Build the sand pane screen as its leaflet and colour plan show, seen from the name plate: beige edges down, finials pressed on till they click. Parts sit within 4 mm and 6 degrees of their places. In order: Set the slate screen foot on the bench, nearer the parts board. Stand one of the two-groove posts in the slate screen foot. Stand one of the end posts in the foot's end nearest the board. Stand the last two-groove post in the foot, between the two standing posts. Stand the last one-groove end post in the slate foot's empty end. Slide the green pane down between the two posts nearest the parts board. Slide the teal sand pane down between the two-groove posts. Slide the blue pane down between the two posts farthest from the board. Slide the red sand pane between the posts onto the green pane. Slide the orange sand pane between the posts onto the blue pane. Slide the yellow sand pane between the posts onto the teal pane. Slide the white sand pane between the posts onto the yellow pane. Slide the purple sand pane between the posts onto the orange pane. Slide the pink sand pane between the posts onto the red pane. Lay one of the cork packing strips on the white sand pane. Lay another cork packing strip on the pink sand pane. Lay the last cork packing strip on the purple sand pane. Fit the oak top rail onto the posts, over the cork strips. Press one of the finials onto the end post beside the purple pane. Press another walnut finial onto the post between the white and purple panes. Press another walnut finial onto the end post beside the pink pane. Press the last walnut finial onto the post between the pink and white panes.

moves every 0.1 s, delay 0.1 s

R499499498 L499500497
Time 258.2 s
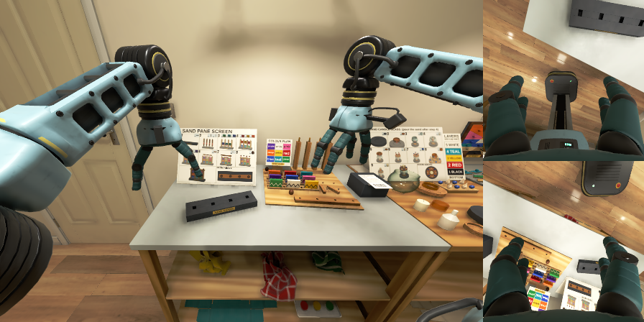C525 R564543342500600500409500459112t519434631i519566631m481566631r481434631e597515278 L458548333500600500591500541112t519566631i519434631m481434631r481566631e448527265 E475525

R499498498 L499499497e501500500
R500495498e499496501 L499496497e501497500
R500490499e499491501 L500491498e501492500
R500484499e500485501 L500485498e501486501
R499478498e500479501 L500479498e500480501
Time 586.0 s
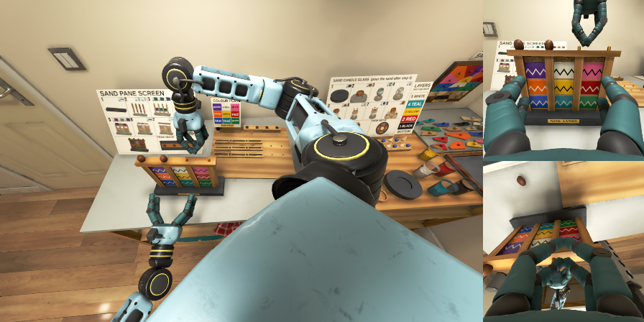C555 R462604336497598480599500484000t518495631i519507631m481506632r481494632e538567345 L445627299502491600600500498110t519563631i519437631m481437631r481563631e418604178 E451555

Rt500493500i500505499m500504498r500496498
Rt500484500i500515500m500515499r500485499
Rt500483501i500518501m500518500r500482500
hold
hold
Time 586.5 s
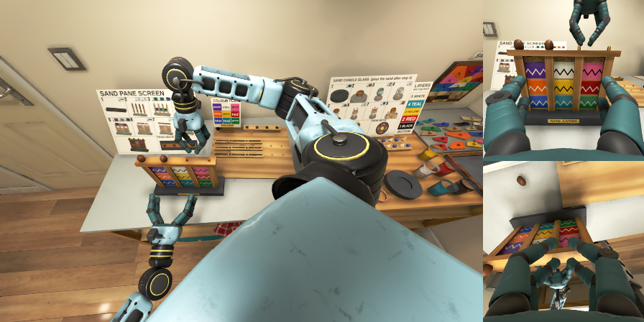C555 R462604336497598480599500484019t518481631i519517631m481516631r481484631e538567345 L445627299502491600600500498110t519563631i519437631m481437631r481563631e418604178 E451555

Rt500498500
hold
R498498501501498500500
R494497504503495500500
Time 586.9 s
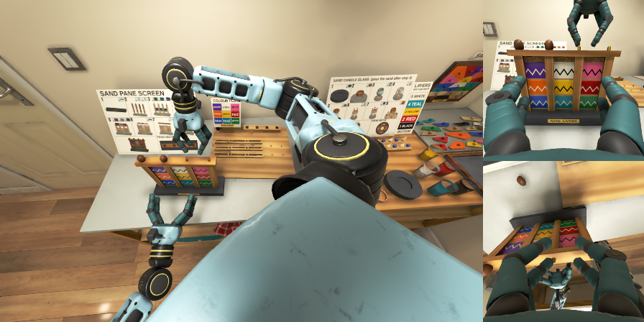C555 R462604336497598480599500484032t518476631i519524631m481524631r481476631e538567345 L445627299502491600600500498110t519563631i519437631m481437631r481563631e418604178 E451555

R488501510506490499500
R481508516510485499500
R475522522514480500500
R470537526518475501500
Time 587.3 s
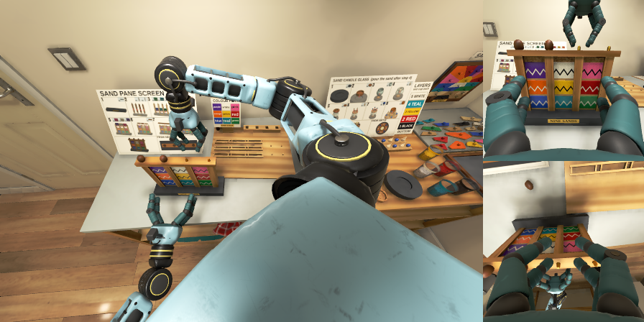C555 R458605340499599486600500495033t518476631i519524631m481524631r481475631e534567345 L445627299501491600600500499110t519563631i519437631m481437631r481563631e418604178 E451555

R467550529521471503500
R466557531522468504500
R466561531523467507500
R467563531522467508500
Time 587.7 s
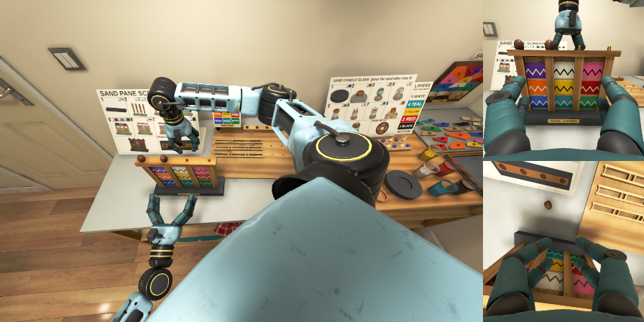C555 R447621350499600506597500525033t518476631i519525631m481524631r481475631e526569343 L445627299501491600600500499110t519563631i519437631m481437631r481563631e418604178 E451555

R470561528521469510500
R475558524518471510500
R480549520515475510500
R485539515512480509500
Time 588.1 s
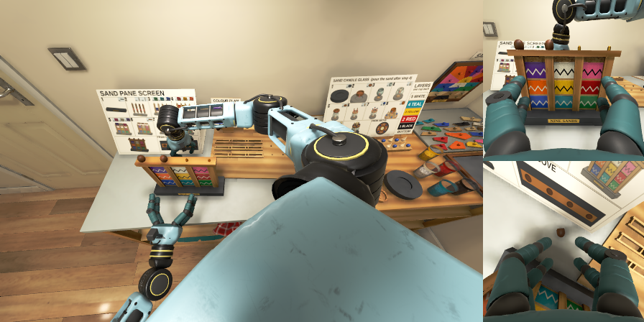C555 R438640359485596523583499555033t518476631i519525631m481524631r481475631e522575340 L445627299501491600600500499110t519563631i519437631m481437631r481563631e418604178 E451555

R489528510509485507500
R493519507506490506500
R496513504504493504500
R498508503
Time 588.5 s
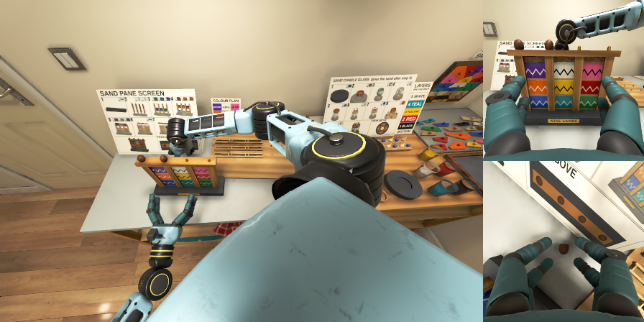C555 R434649363474592529573499568033t518476631i519525631m481524631r481475631e522579339 L445627299501491600600500499110t519563631i519437631m481437631r481563631e418604178 E451555

R499505502
R499502500501499501500
hold
hold
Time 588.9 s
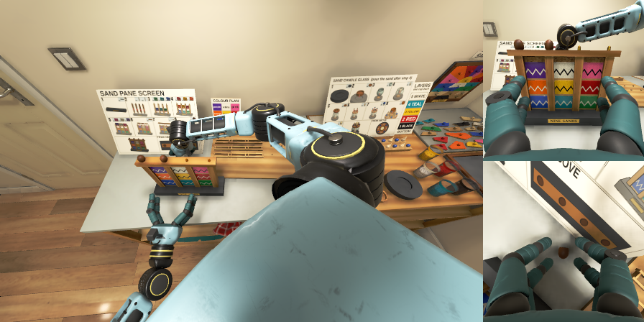C555 R433651364472591529572499570033t518476631i519525631m481524631r481475631e522580338 L445627299501491600600500499110t519563631i519437631m481437631r481563631e418604178 E451555

hold
hold
R502499499498501498500
R502500498495502496500
R503500496491503492500
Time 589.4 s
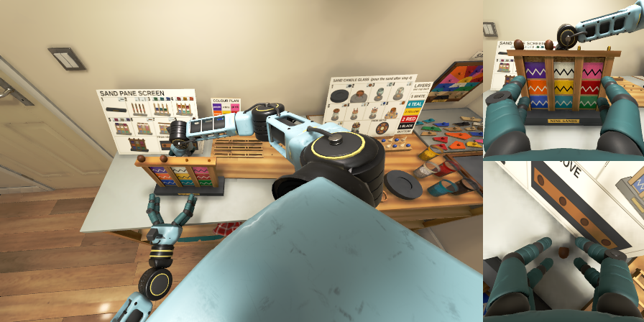C555 R433651364473592529572499570033t518476631i519525631m481524631r481475631e522580338 L445627299502491600600500498110t519563631i519437631m481437631r481563631e418604178 E451555

R504501494487505489500
R505501493484506486500
R506501492483506485500
R505500492484505487500
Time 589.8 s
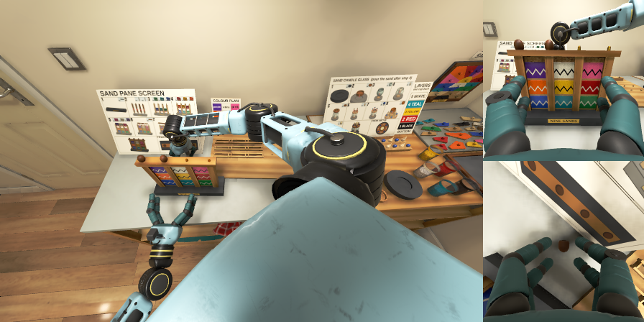C555 R435652362485597517575500566033t518476631i519525631m481524631r481475631e516579337 L445627299501491600600500499110t519563631i519437631m481437631r481563631e418604178 E451555

R504500493487504490500
R504500494490503492500
R503500496493502495500
R502499497496502496500
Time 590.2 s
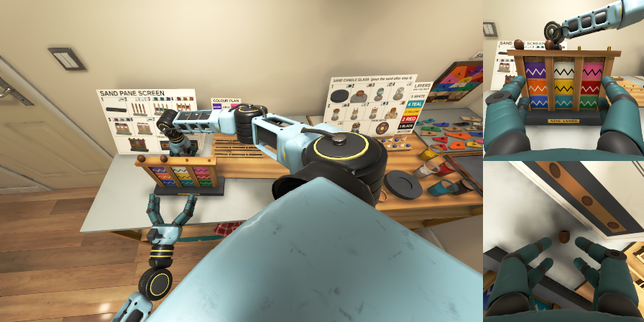C555 R436652360497600503578501562033t518476631i519525631m481524631r481475631e509578334 L445627299501491600600500499110t519563631i519437631m481437631r481563631e418604178 E451555

hold
hold
hold
hold
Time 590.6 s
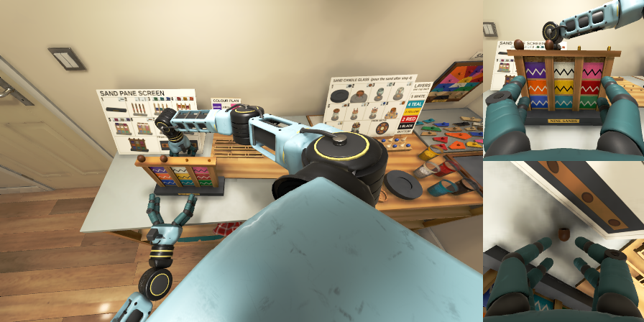C555 R436652360500600500579500561033t518476631i519525631m481524631r481475631e506578333 L445627299501491600600500499110t519563631i519437631m481437631r481563631e418604178 E451555

hold
hold
R502500499
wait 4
R501504500499500500500
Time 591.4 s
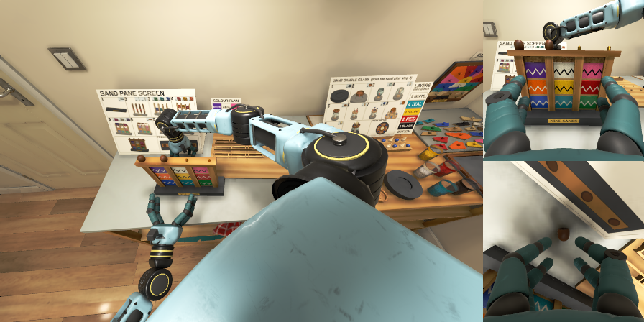C555 R437652360500600500579500561033t518476631i519525631m481524631r481475631e506578333 L445627299502491600600500498110t519563631i519437631m481437631r481563631e418604178 E451555

R502510500
R502517499
R502520499
R501518499
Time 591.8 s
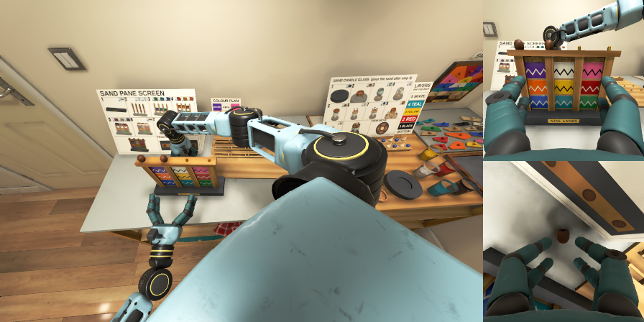C555 R437656360500600499579501561033t518476631i519525631m481524631r481475631e505579332 L445627299501491600600500499110t519563631i519437631m481437631r481563631e418604178 E451555

R501513499
R501508499
R501503499
hold
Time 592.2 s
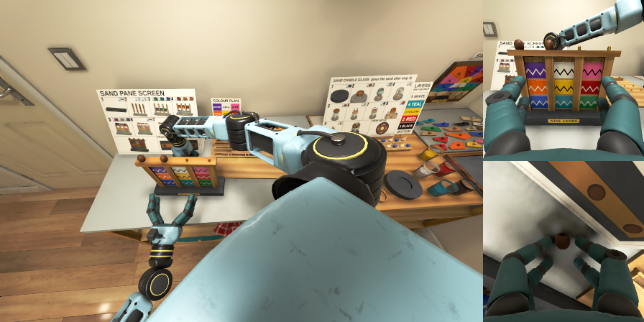C555 R437660360500600499579501561033t518476631i519525631m481524631r481475631e503580330 L445627299501491600600500499110t519563631i519437631m481437631r481563631e418604178 E451555

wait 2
Rt500505500i500495500m500494500r500506500
R501499499500501500500
Rt500505500i500495500m500494500r500506500
Rt500505500i500495500m500494500r500506500
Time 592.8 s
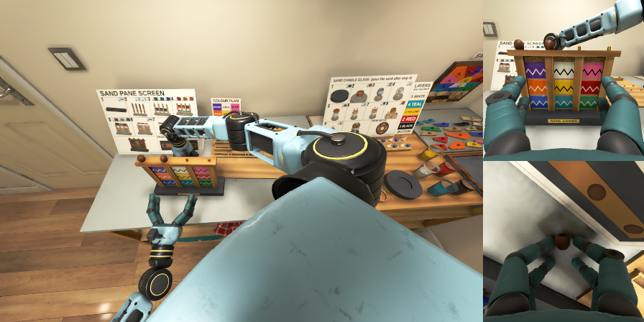C555 R437660360500600499579501561025t518480631i519521631m481520631r481480631e503580330 L445627299502491600600500498110t519563631i519437631m481437631r481563631e418604178 E451555

Rt500505500i500495500m500494500r500506500
Rt500505500i500495500m500494500r500506500
Rt500500499i500499500m500494500r500506500
Rm500494500r500506500
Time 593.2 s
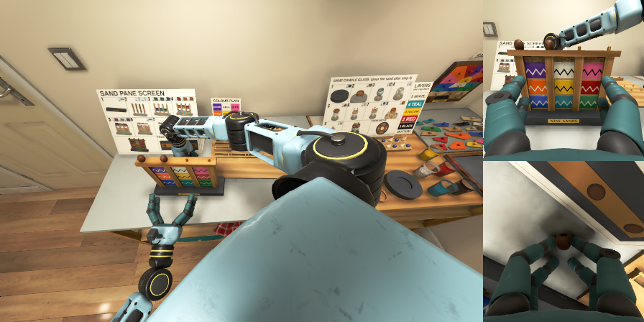C555 R437660360500600499580501561018t518484632i519518632m481513631r481486631e503580330 L445627299501491600600500499110t519563631i519437631m481437631r481563631e418604178 E451555

Rm500494500r500506500
Rm500494499r500506499
Ri500497499m500498499r500502499
Rt500503499i500492497m500495497r500505497
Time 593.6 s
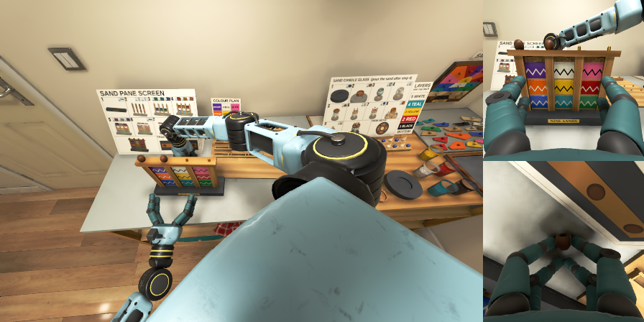C555 R437660360500600499580501561020t518482631i519518632m481507631r481492631e503580330 L445627299501491600600500499110t519563631i519437631m481437631r481563631e418604178 E451555

Ri500493498m500496498r500504498
R501498499
R501492499i500496499
R501484499
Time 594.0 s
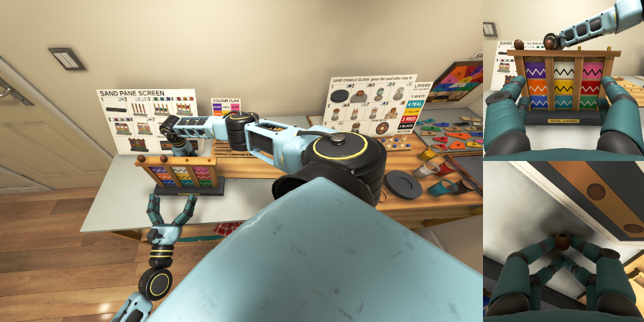C555 R437660360500600499580501561017t518482630i519516631m481506630r481493630e503580330 L445627299502491600600500498110t519563631i519437631m481437631r481563631e418604178 E451555

R503474498
R505465495
R510454492
R515445487t500504499i500494498m500496498r500504498
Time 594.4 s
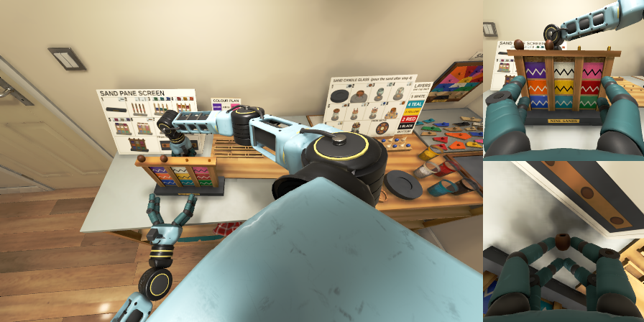C555 R437652359499600500580501561018t518482630i519516631m481506630r481493630e507578333 L445627299502491600600500498110t519563631i519437631m481437631r481563631e418604178 E451555

R521435483498501498500t500505499m500495498r500505498
R525429479496503497500i500493497m500494497r500506497
R529427477491508493500t500505498i500491497m500493497r500507497
R531430475485513489500t500506498
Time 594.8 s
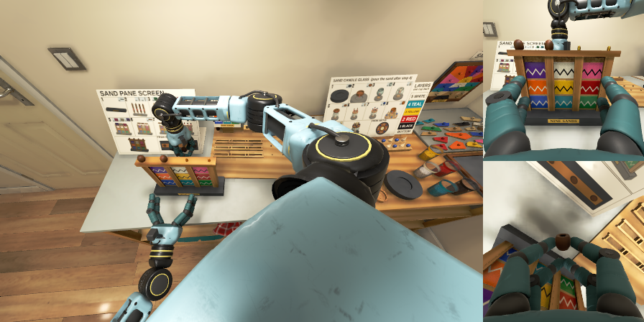C555 R443632354500600498581501559017t518483631i519516631m481506630r481494630e517573340 L445627299502491600600500498110t519563631i519437631m481437631r481563631e418604178 E451555

R531441476478519486500
R528453478473522485500
R526465480469525486500e502488504
R523473482468526487500e506488504
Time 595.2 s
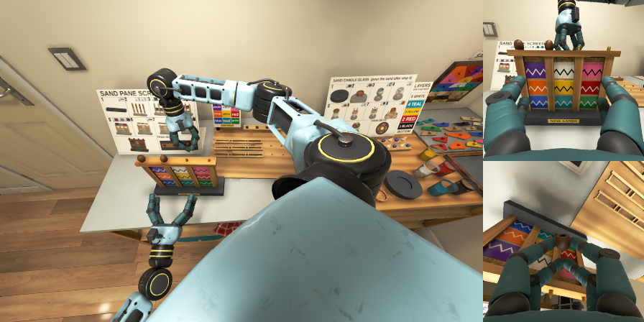C555 R453615347510596475591501542016t518483630i519516631m481506630r481494630e522567343 L445627299502491600600500498110t519563631i519437631m481437631r481563631e418604178 E451555

R523478484467526489500e512493504
R522480484466526492500
R523481484465526495500
R523482484465527497500
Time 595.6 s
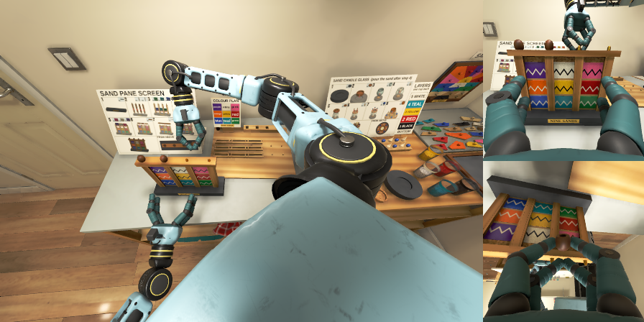C555 R460607340508581441599501514016t518483630i519516631m481506630r481494630e526565344 L445627299502491600600500498110t519563631i519437631m481437631r481563631e418604178 E451555

R523482484465527499500
R523482484465527502500
R523482483466527505500
R524483483466527507500
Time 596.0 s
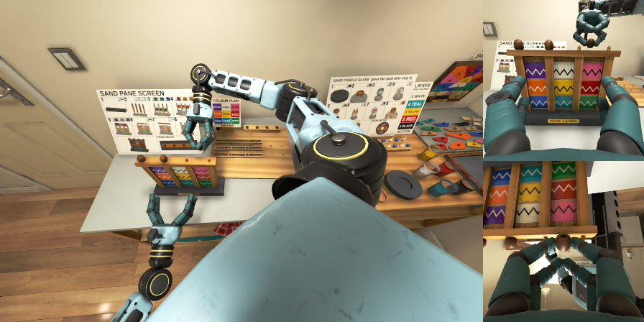C555 R466601335487554417599501485016t518484630i519516631m481506630r481494630e539569344 L445627299502491600600500498110t519563631i519437631m481437631r481563631e418604177 E451555

R523484484468525508500
R521487485471523509500
R516492488477519509500
R512497490482516508500
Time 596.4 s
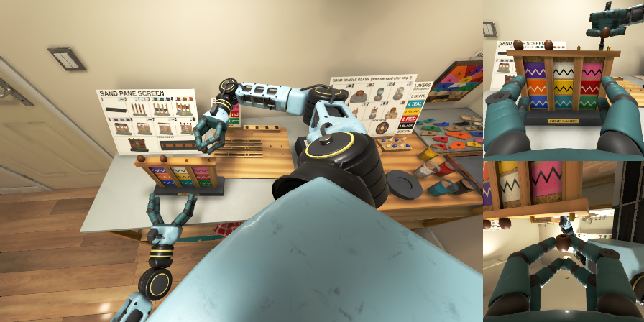C555 R472596330460523411591501459016t518484630i519516631m481506630r481494630e557569341 L445627299502491600600500498110t519563631i519437631m481437631r481563631e417604178 E451555

R508503493488510505500
R505507495
R502509497497502501500
R501507498
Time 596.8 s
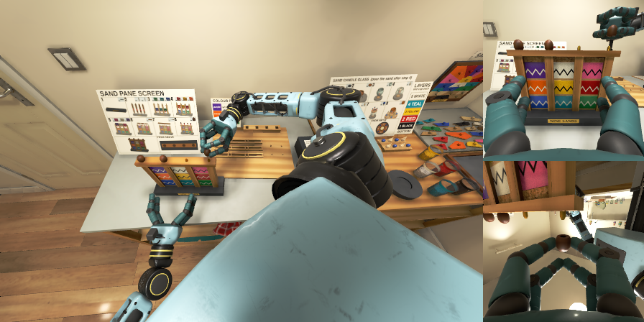C555 R474597328450509414586500450016t518484630i519516631m481506630r481494630e565568338 L445627299502491600600500498110t519563631i519437631m481437631r481563631e417604178 E451555

hold
R500502499
hold
hold
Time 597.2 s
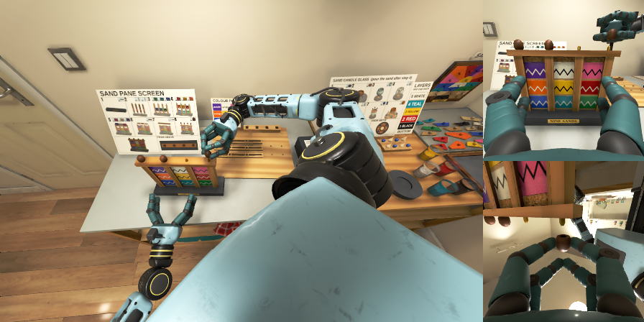C555 R475598328449508414586499449016t518484630i519516631m481506630r481494630e565569338 L445627299502491600600500498110t519563631i519437631m481437631r481563631e418604178 E451555

hold
R500499498
hold
R500500497t500508497i500488496m500489495r500511495
R499502497t500509496i500487495m500488494r500512494
R498503496501501500500t500509497
R497503496i500487495m500488494r500512494
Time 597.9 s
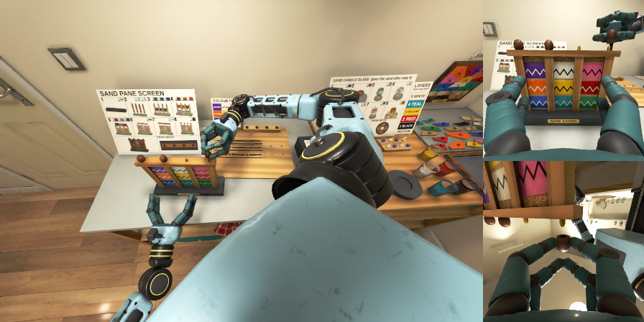C555 R474599328449508414586499449015t518484630i519515631m481505630r481494630e565569338 L445627299502491600600500498110t519563631i519437631m481437631r481563631e418604178 E451555

R498503496
R499503497
R500504498
R500505498
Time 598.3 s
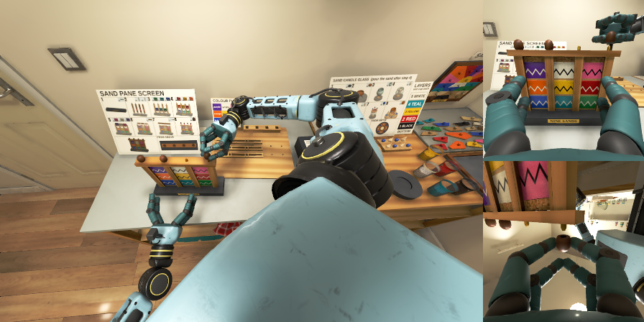C555 R474600327449509415586500448015t518484630i519515631m481505630r481494630e565569338 L445627299502491600600500499110t519563631i519437631m481437631r481563631e418604178 E451555

R500506498
R500506499
R501506499
R501506499
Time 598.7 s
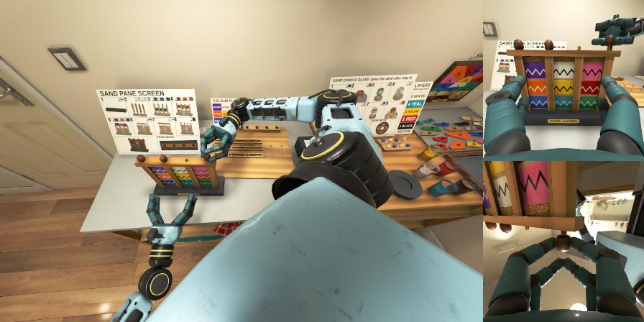C555 R474602327449509415586500448015t518484630i519515631m481505630r481494630e564570338 L445627299502491600600500499110t519563631i519437631m481437631r481563631e418604178 E451555

R501507498
R500507498
R500507498
R500505499
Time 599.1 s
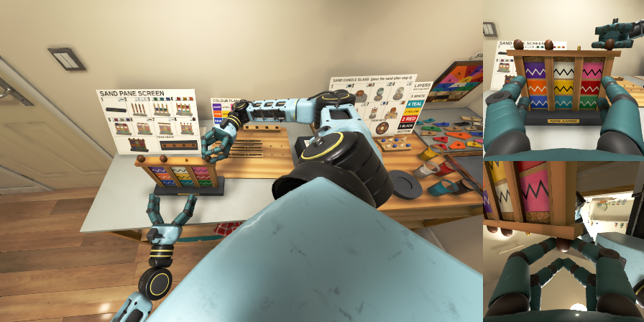C555 R474604327449509415586500448015t518484630i519515631m481505630r481494630e564571337 L445627299502491600600500498110t519563631i519437631m481437631r481563631e418604178 E451555

hold
hold
hold
R500500499
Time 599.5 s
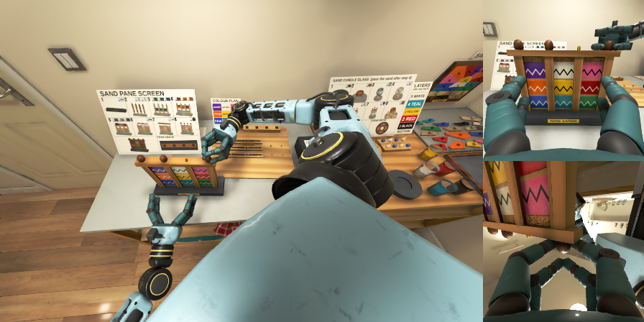C555 R474605327449509415586500448014t518485630i519515631m481505630r481494630e563572338 L445627299502491600600500499110t519563631i519437631m481437631r481563631e418604178 E451555

hold
hold
hold
hold
R500499499
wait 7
Rt500506498i500491497m500491496r500509496
R500501498t500502499i500497499m500497499r500503499
R500502498t500499500i500501500m500501500r500499500
Rt500496500i500503500m500503500r500497500
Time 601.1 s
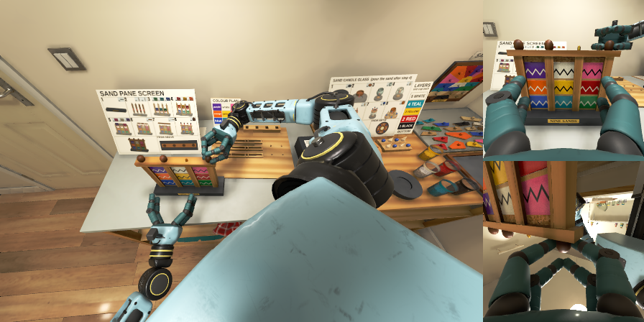C555 R474605327449509415586500448015t518485630i519516631m481506630r481494630e563572337 L445627299502491600600500499110t519563631i519437631m481437631r481563631e418604178 E451555

R500501498t500494500i500505500m500507500r500493500
Rt500480501i500519500m500524501r500477501
Rt500464500i500535499m500535501r500466501
Rt501451495i500550494m500542500r500458500
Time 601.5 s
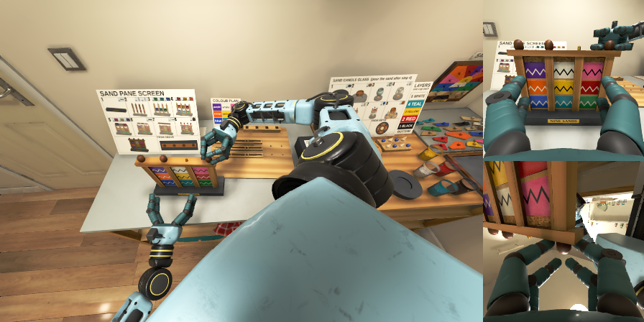C555 R474605327449509415586500448028t518477630i519521631m481514631r481486631e563572337 L445627299502491600600500499110t519563631i519437631m481437631r481563631e418604178 E451555

Rt501450489i500551491m500539499r500459499
Rt501474495i500524498m500528499
Rt500499503i500504502
Rt500512507i500493504r500494499
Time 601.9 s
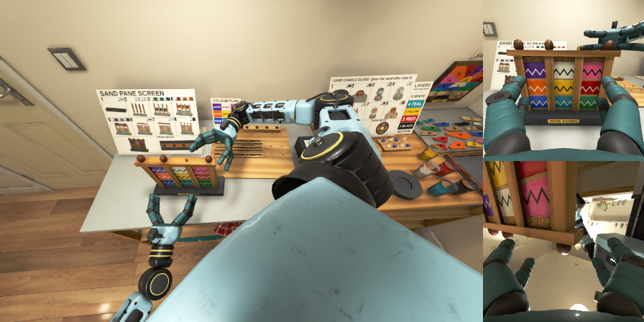C555 R474605327449509415586500448112t519421624i519573627m481559632r481440632e563572337 L445627299502491600600500498110t519563631i519437631m481437631r481563631e418604178 E451555

Rt500511505i500494503
hold
R501499500
R504498504
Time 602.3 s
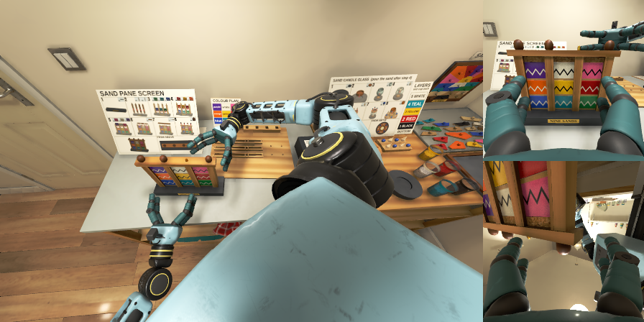C555 R474605327449509415586500448112t519433631i519567631m481566631r481434631e563572337 L445627299502491600600500499110t519563631i519437631m481437631r481563631e418604178 E451555

R506496511501501501500
R504491518502505502500
R497484523503511503500
R485475525504519504500
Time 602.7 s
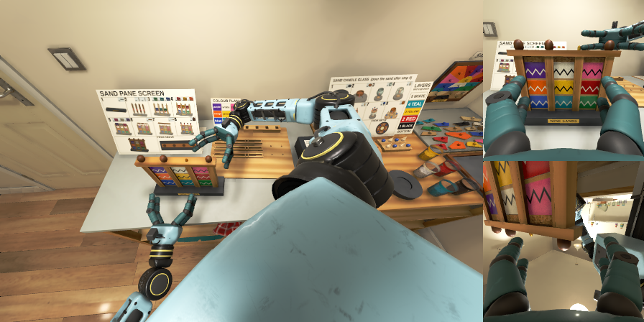C555 R475605330447509415585501447112t519434631i519566631m481566631r481434631e564571337 L445627299502491600600500498110t519563631i519437631m481437631r481563631e418604178 E451555

R474469526506526505500
R468468525507529506500
R466471524507528506500
R471477520506524505500
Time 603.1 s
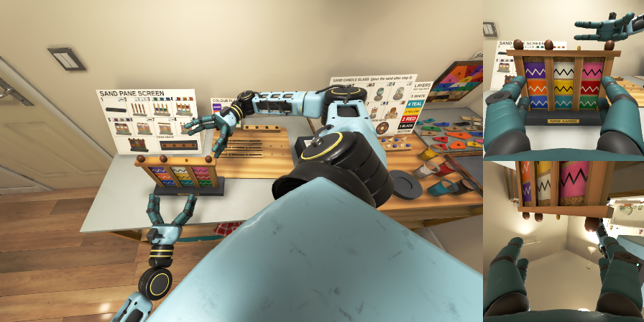C555 R468596339429511430570508429112t519434631i519566631m481566631r481434631e568566337 L445627299502491600600500498110t519563631i519437631m481437631r481563631e418604178 E451555

R476482516505520503500
R483487511504515502500
R489491507503510501500
R493494503502507501500
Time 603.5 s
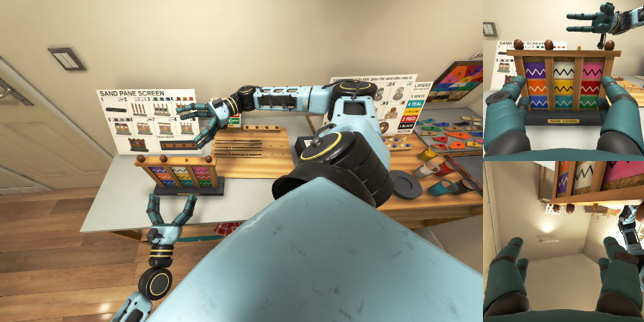C555 R460590345415511449552515416112t519434631i519566631m481566631r481434631e570563336 L445627299502491600600500498110t519563631i519437631m481437631r481563631e418604178 E451555

R495496501
hold
hold
R500499499
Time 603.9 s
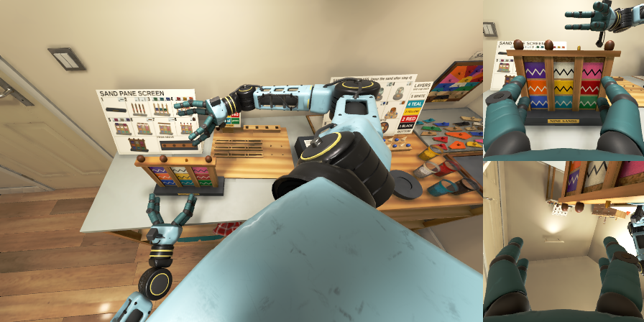C555 R458589347412511454547517413112t519434631i519566631m481566631r481434631e571562336 L445627299502491600600500498110t519563631i519437631m481437631r481563631e418604178 E451555

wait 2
R500499499
R498499500500502500500
R494499504499506499500
R488499511497511498500
R481499519494517497500
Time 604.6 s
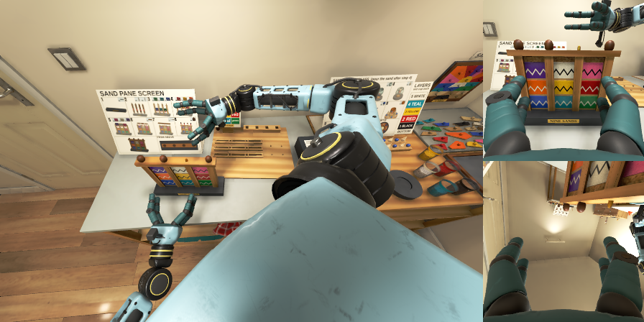C555 R457589348411511456545517412112t519434631i519566631m481566631r481434631e571562336 L445627299502491600600500499110t519563631i519437631m481437631r481563631e418604178 E451555

R476500528492524496500e497499502
R474501536489531494500
R475503543487537493500
R480506549484542492500
